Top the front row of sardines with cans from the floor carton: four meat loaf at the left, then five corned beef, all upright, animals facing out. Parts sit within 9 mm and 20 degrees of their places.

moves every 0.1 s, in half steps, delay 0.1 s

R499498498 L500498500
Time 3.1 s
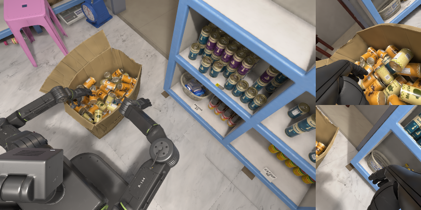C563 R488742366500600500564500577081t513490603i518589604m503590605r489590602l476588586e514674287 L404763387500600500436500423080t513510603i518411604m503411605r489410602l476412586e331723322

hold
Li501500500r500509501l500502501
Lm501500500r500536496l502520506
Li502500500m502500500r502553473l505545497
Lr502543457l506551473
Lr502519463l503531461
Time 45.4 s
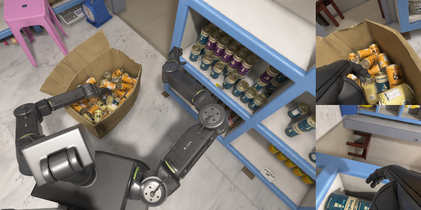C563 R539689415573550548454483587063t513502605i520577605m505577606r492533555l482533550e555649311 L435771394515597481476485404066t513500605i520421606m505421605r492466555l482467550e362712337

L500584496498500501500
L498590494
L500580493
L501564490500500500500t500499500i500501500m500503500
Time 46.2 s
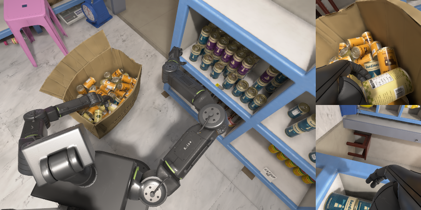C563 R539689415573550548454483587063t513502605i520577605m505577606r492533555l482533550e555649311 L435793392515597480476484404058t513497605i520425606m505427605r492466555l482467550e368721334

Lt500497500m500505500
Lt500497500i500504500m500499500
Lt500497500i500504500m500498500
Lt500497500i500504500
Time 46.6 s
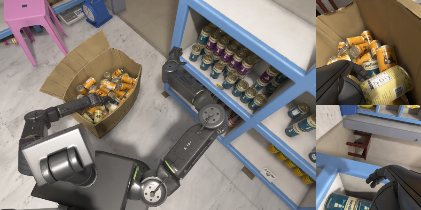C563 R539689415573550548454483587063t513502605i520577605m505577606r492533555l482533550e555649311 L435793392515597480476484404052t513494605i520429606m505428605r492466555l482467550e368721334

Lt500501500i500499500m500501500
Lt500488499i500505499m500507499r500500499l501500499
Lt501475496i499512498m500513497r500500497l501500498
L500496500t502466492i499518498m500516496
L499482503l501500498
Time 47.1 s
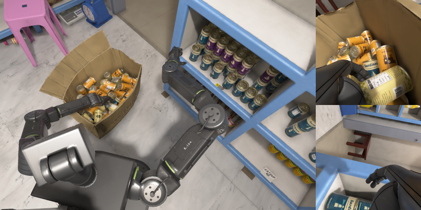C563 R539689415573550548454483587063t513502605i520577605m505577606r492533555l482533550e555649311 L435793392515597480476484404048t513491605i520430605m505431605r492466554l482467549e368721334

L499464506t503465491i498520497m499519496r500500498l501500498e489482509
L497446509m499519495r500500498e484474512
L497428509r500500498l500500498e480468513
L498390508502502496500e469456511
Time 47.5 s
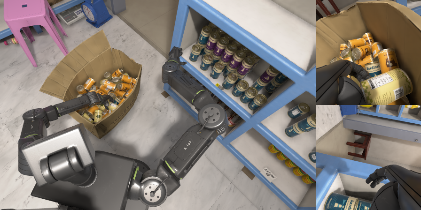C563 R539689415573550548454483587063t513502605i520577605m505577606r492533555l482533550e555649311 L435788393515597480476484404047t512491605i520431606m505432605r492466551l483467547e366717335

L499354506505502492500t504465490r500500498l500500498e458444508
L499334503509504485500e449440502
L497334499514506477500e442442492
L496336498517510470500r500499498l500499499e440442484
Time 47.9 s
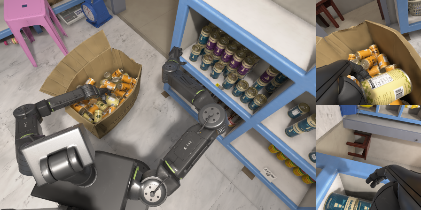C563 R539689415573550548454483587063t513502605i520577605m505577606r492533555l482533550e555649311 L435764395520597484474489404047t513491605i519431606m505432605r492467549l482467545e357708335

L496338498517510468500
L496348498517510468500
L495368496515508471500
L498412497511506481500
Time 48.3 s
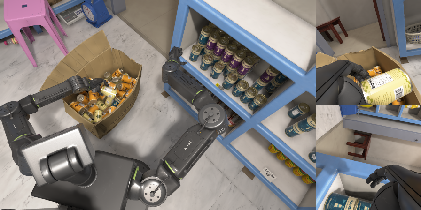C563 R539689415573550548454483587063t513502605i520577605m505577606r492533555l482533550e555649311 L434738395536593492468504405047t513491605i519431606m505432605r492466548l482466544e348699332

L499452498
hold
hold
hold
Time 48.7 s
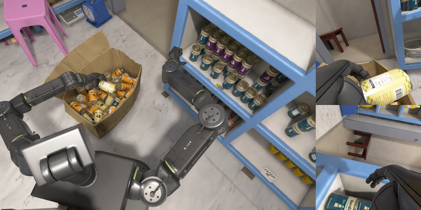C563 R539689415573550548454483587063t513502605i520577605m505577606r492533555l482533550e555649311 L434730395541591495467510406047t513491605i519431606m505432605r492466548l482466544e347697331

hold
B500504504
B501515516
L499500498499500498500 B502531532
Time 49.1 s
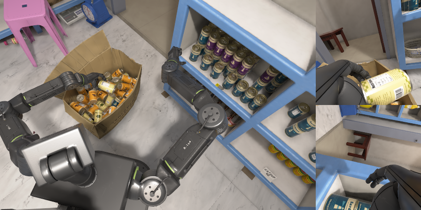C563 R535689417571550549453483586063t513502605i520577605m505577606r492533555l482533550e551649314 L430730395541591495468510406047t513491605i519431606m505432605r492466548l482466544e343698330

B503545546
B503553554
B502554555
B502549549
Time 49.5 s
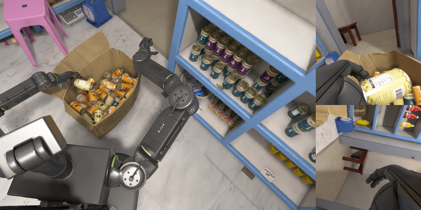C563 R489689433564550559440483579063t513502605i520577605m505577606r492533555l482533550e521649333 L389730396542591501482509402047t513491605i519431606m505432605r492466548l482466544e313698319

B502538538
L502496499 B502522522
hold
hold
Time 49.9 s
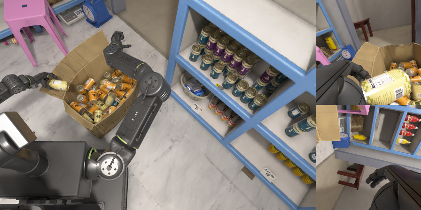C563 R465689439559549563435483574063t513502605i520577605m505577606r492533555l482533550e505649341 L368730394542591504490509401047t513491605i519431606m505432605r492466548l482466544e298698311

hold
hold
hold
hold
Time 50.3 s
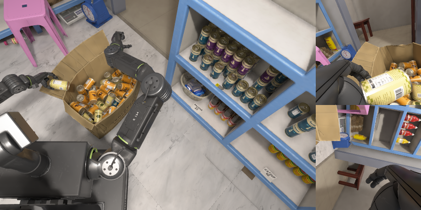C563 R466689438559550563435483574063t513502605i520577605m505577606r492533555l482533550e505649341 L369730394542591504490509401047t513491605i519431606m505432605r492466548l482466544e299697312

hold
R498502497499500503500
R491510494495500510500
R482522487489500524500
R472536482483500537500e500510504
R458548475476502551500e500512504
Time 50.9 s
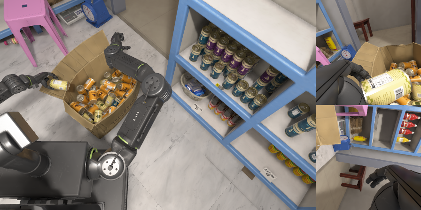C563 R463692437553559560437480575063t513502605i520577605m505577606r492533555l482533550e506650341 L369730394542591504490509401047t513491605i519431606m505432605r492466548l482466544e299697312

R441556464468504565500e500514504
R425560453461508580500e503520505
R410560441452510592500e505520504
R396554431444516605500e506526506
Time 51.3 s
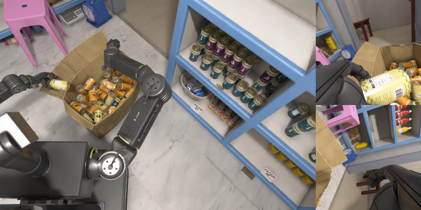C563 R451704429523587543451472582063t513502605i520577605m505577606r492533555l482533550e506653342 L369730394542591504490509401047t513491605i519431606m505432605r492466548l482466544e299698312

R384538420434522616500e508528505
R376518413425528627500e509530503
R369492411414534633500e509534503
R371464414404540640500e509538503 Lt503465490m500517496r500499499l500499499
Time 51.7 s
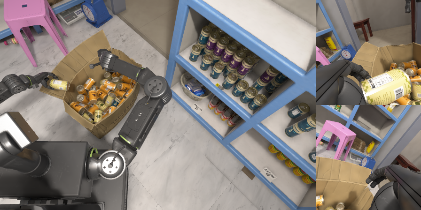C563 R428709414460592506481486597063t513502605i520577605m505577606r492533556l482533550e508657342 L369730394542591504490509401047t513491605i519431606m505432605r492466548l482466544e299698312

R381438422390546644500e511540502
R400412436379550649500e513542501
R424392459368554649500e513546501
R452384481356556647500e517546496
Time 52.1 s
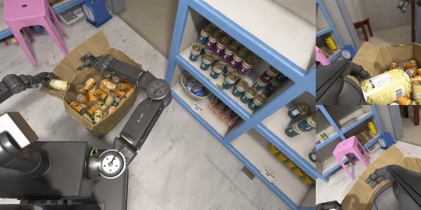C563 R407694402404524485497546589063t513502605i520577605m505577606r492533556l482533550e509663343 L369730394542591504490509401047t512491605i519431606m505432605r492465547l482465543e299697312

R482388505346556646500
R509404525338556644500
R534430542330554642500
R551462550326550640500
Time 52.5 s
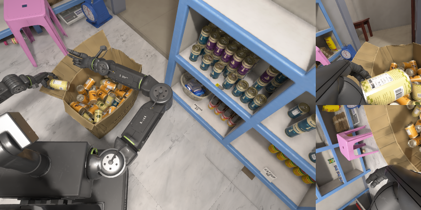C563 R407674407421449535456586527063t513502605i520577605m505577606r492533556l482533550e512670342 L369730394542591504490509401047t512491605i519431606m505432605r492465547l482465543e299698312

R563498550324548637500e516552492
R565532542322548633500e514552489
R560564523322546626500e516548488
R550584501325544619500e513546487
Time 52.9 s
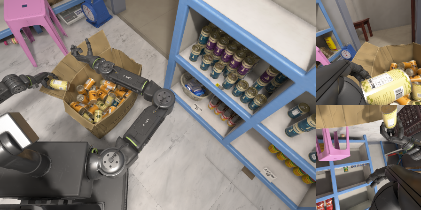C563 R419678417476481595405527481063t513502605i520577605m505577606r492533556l482533550e515677340 L369730394542591504490509401047t512491605i519431606m505432605r492465547l482465543e299697312

R537598476327544611500e515542486
R522598453331542604500
R510594427336540593500
R501582409342538583500
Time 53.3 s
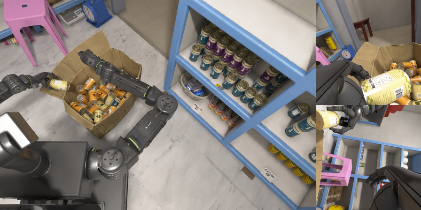C563 R425698410484564575410459517063t513502605i520577605m505577606r492533556l482533550e517684337 L369730394542591504490509401047t512491605i519431606m505432605r492465547l482465543e299698312

R492564396348534571500
R488546389355532560500e510524486
R485530384363526550500e509524487
R486516385374522540500e506528487
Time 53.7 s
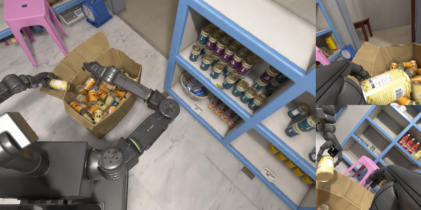C563 R422708390461592508436467569063t513502605i520577605m505577606r492533556l482533550e519688335 L369730394542591504490509401047t512491605i519431606m505432605r492465547l482465543e299698312

R489502391385518531500
R493492400396514524500
R496486412409510518500
R497482426423506514500
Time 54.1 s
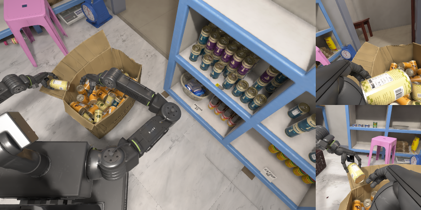C563 R420708371445572458446507584063t513502605i520577605m505577606r492533556l482533550e521691332 L369730394542591504490509401047t512491605i519431606m505432605r492465547l482465543e299697312

R499480439438502511500
R500482452452502507500
R500488467466500505500e499510498
R501492480481500503500e497510499
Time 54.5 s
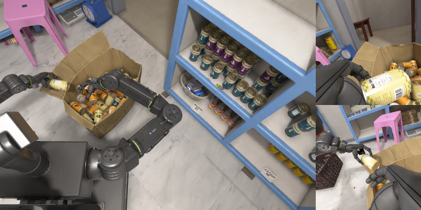C563 R420704361441553439447531579063t513502605i520577605m505577606r492533556l482533550e522692331 L369730394542591504490509401047t512491605i519431606m505432605r492465547l482465543e299697312

hold
hold
hold
R500498500500500500500t500499500i500501500m500501500 L509490496515510502500
Rt500495500i500504500m500505500 L517482494531520504500
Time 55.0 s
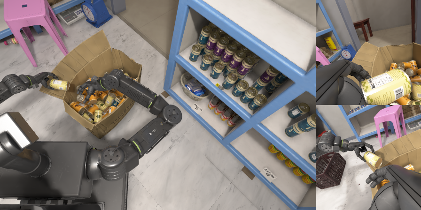C563 R420704360440550437446533577063t513502605i520577605m505577606r492533556l482533550e522693331 L369730394542591504489509401047t512491605i519431606m505432605r492465547l482465543e299698311

Ri500504500 L524474489543528504500
Rt500497500 L529470486548532505500
L531470482551534505500
L534468478554536506500
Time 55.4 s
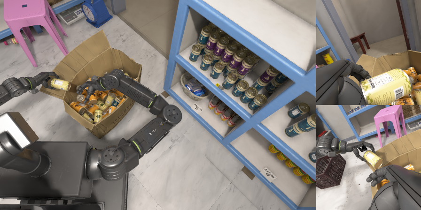C563 R420704360440550437446533577072t513497605i520581605m505582606r492533556l482533550e522693331 L373726393541589520473532409047t512491604i519431606m505432605r492465547l482465543e297698308

L538466473558538505500
L539462468561540506500
L542462461564542507500
L543462456565544506500
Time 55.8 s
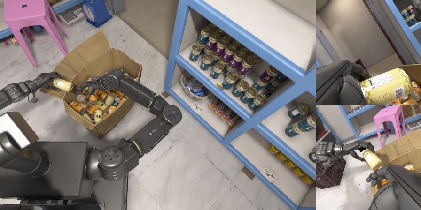C563 R420704360440550437446533577072t513497605i520581605m505582606r492533556l482533550e522693331 L380720389544581539454558433047t512491604i519431606m505432605r492465547l482465543e295697304

L545464448570546505500
L546464442573548506500
L544466436574550507500
L544468431574550507500
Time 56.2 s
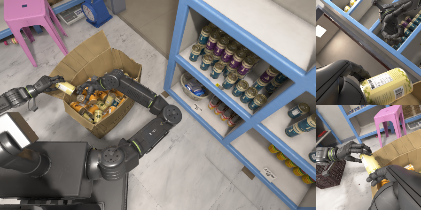C563 R420704360440550437446533577072t513497605i520581605m505582606r492533556l482533550e522693331 L387713381554562556438575476047t512491604i520431606m505432605r492465547l482465543e294693303

L541474426572550508500
L538478426569548508500
L533484426566546507500
L530488428564544507500
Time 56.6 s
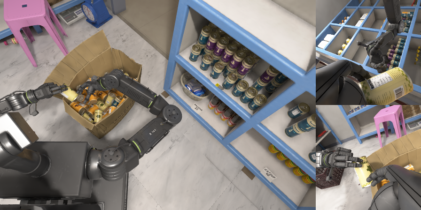C563 R420704360440550437446533577072t513497605i520581605m505582606r492533556l482533550e522693331 L394708369568540561435571526047t512491604i520431605m505432605r492465547l482465543e293690304

L527494431561542506500
L523496435558540508500
L520500439555536508500
L517502444552534507500
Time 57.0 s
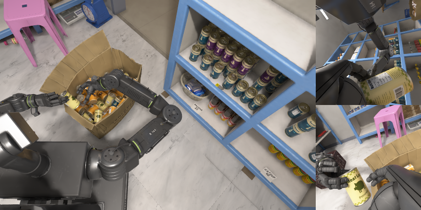C563 R420704360440550437446533577072t513497605i520581605m505582606r492533556l482533550e522693331 L399706357581522554443552564047t512491604i520431605m505432605r492465547l482465543e294690305

L513504446548532505500
L512504452544530505500
L509504466529522505500
hold
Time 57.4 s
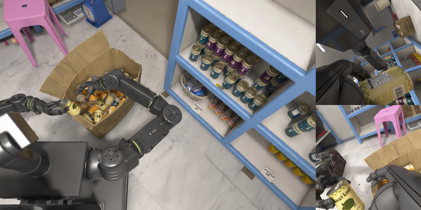C563 R420704360440550437446533577072t513497605i520581605m505582606r492533556l482533550e522693331 L401707348590510543456529585047t513491604i520431605m505432605r492465547l482465543e295691307

hold
hold
L500498500
hold
R491508489497500502500
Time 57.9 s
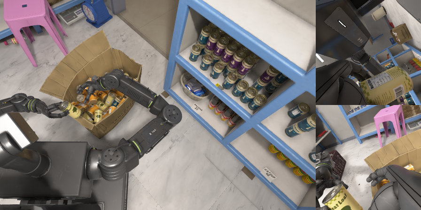C563 R420704360440550437446533577072t513497605i520581605m505582606r492533556l482533550e522693331 L402707347591510541458526587047t513491604i520431605m505432605r492465547l482465543e295691307

R474524471493502507500
R459538455492504510500
R451544446492504510500
R451540446495504508500t500505500i500494500m500496500
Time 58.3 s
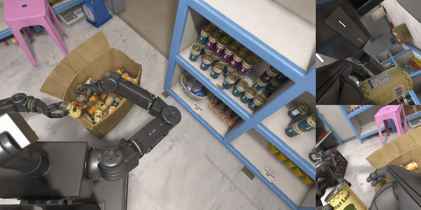C563 R415708355438546436446534577072t513497605i520581605m505582606r492533556l482533550e521697330 L402707347591510541458526587047t513491604i520431605m505432605r492465547l482465543e295691307

R455534453
R467522464t500504500i500494500m500495500
R482512479t500504500i500494500m500495500
Rt500504500i500494500m500495500
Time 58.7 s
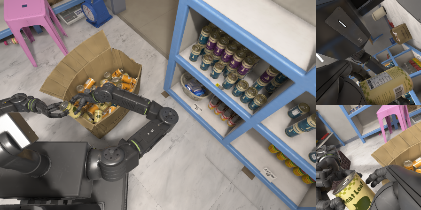C563 R408713348436543436446534577061t513502605i520574605m505577606r492533556l482533550e518700331 L402707347591510541458526587047t513491604i520431605m505432605r492465547l482465543e295691307

Rt500504500i500495500m500495500
Rt500504500i500500501m500495500
Rt500504500i500501500m500495500
Rt500504500m501500500
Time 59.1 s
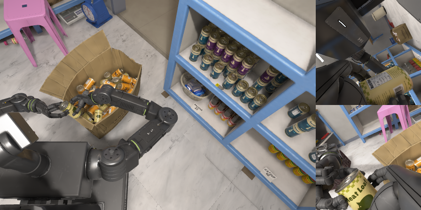C563 R408713347436543436446534577052t513508605i520573605m505571606r492533556l482533550e518701331 L402707347591510541458526587047t513491604i520431605m505432605r492465547l482465543e295691307

Rt500504500i500501500
Rt500505500i500497500m500496499
Rt501517498i499490500m499488498r500501498l501500498
Rt502529494i499484499m499482496r500500497 Lt500482497i500510499m500509498
Rt503533491i499483498m500481495l501500498 Lt499500500i500501500m500501500
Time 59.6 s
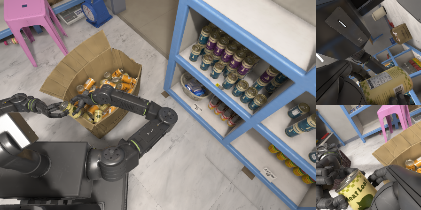C563 R408713347436543436446534577048t513510605i520571606m505570605r492534554l482533549e518701331 L402707347591510541458526587047t513491604i520431605m505432605r492465547l482465543e295691307

Rt503535490i499482497m500480495r500500498l500500498 Lt500501500i500499500m500499500
Rr500500498l500500498 Lt500501500i500498500m500498500
Rr500500498l500500498 Lt500501500i500498500m500498500
Rr500500498l500500498 Lt500502500i500498500m500498500
Lt500507500i500492500m500492500r500501503l500500502
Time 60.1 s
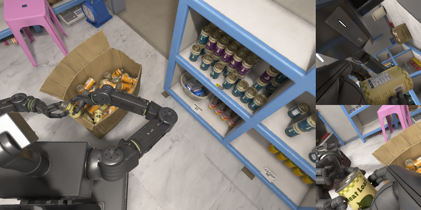C563 R408714347436543436446534577047t513511605i520570605m505570605r492533551l482533546e518701331 L402707347591510541458526587053t513494604i520428605m505429605r492465547l482465543e295691307

Rr500500498l500501498 Lt500509500i500490500m500490500l500501503
Lt499506500i500494500m500494500r500501506l500501505
Lt499502500i500499500
Rr500501499l500501499
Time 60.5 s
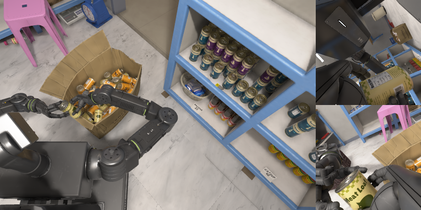C563 R408714347436543436446534577047t513511605i520570605m505570605r492533549l482534544e518701331 L402707347591510541458526587070t513502604i520419606m505420605r492466553l482466548e295691307

Lt500499500r500500503l501501502
hold
Ll500500501
Rr500501499 Ll500500501
L499498498
L486498493
L465494482
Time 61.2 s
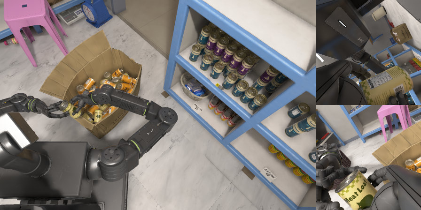C563 R408714347436543436446534577047t513511605i520570605m505570605r492535547l482535543e518701331 L402707347591510541458526587068t513501605i520420606m505420605r492466556l482467550e294690307

R512496511503508501500r499501499 L450492485494494502500
R532490534506522501500 L447492503483482504500
R550486556508536502500 L467494530471472507500
R565482568511544502500 L494498554464464507500
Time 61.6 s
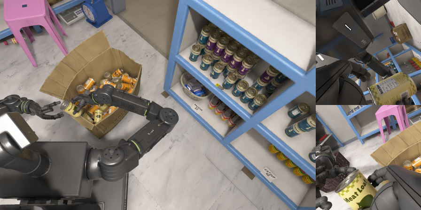C563 R410713351431544442452533581047t513511605i520570605m505570605r491536547l482535543e522699328 L394706346588514545453530583068t513501605i520420606m505420605r492466556l482467550e291686299

R574478574512548504500 L515502569460460509500
R582478580514550503500 L525506576458458508500
R592474584514554503500 L527510583456456509500
R600474586515558502500 L527512587453452509500
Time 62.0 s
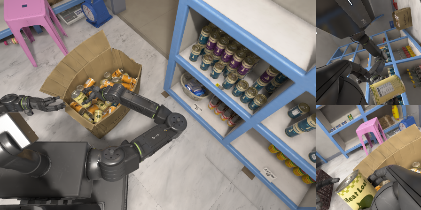C563 R422710365418546466476526594047t513511605i520570605m505570605r491536547l482535543e530695320 L395707358575530559435544561068t513501604i520420606m505420605r492466556l482467550e292687303

R609470589517560504500 L525516591450448511500
R620468591518564505500 L523518592445444511500
R631466594518568505500 L522522593444442512500
R643462594519570504500e529476448 L519524592442440513500
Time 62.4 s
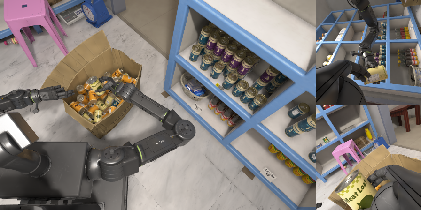C563 R441705381411545501510517598047t513510605i520570605m505570605r491536547l482535543e537691310 L399711374554553565419553524068t513501604i520420606m505420605r492466556l482467550e297685314

R652460593519572504500e523478454 L516528587442440513500e548444586
R662458589519574504500 L512530582440440514500e558444584
R664458582519576504500 L510532575440440514500e565448579
R667456576519576504500 L508532568440440514500e570448576
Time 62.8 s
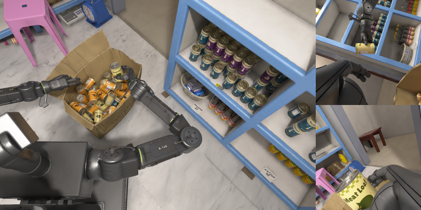C563 R467699398419541542549508587047t513510605i520570605m505570605r491536547l482535543e541687302 L401717389528578556415547477068t513501604i520420606m505420605r492466556l482467550e306675327

R667456568520574506500 L507530559443442515500e573448570
R666458560520572506500 L507526552447444513500e576450563
R661462551519570504500 L506524543449448514500
R656462543518568503500 L506522539451452512500
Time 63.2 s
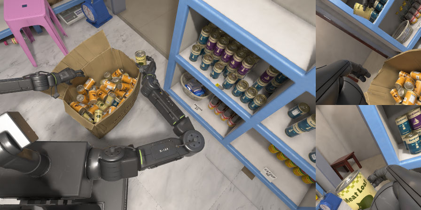C563 R496692411443532575580501560047t513510605i520570605m505570605r491536547l482535543e541687300 L401723398507594532426527438068t513501604i520420606m505420605r492466556l482467550e318667338

R646462535517564504500 L506518532455454512500
R638466526517562504500t505535490m499481495 L507516526459458510500
R627470521515558505500 L509512521460460509500
R620472516514554503500e487514528 L508510516462462508500
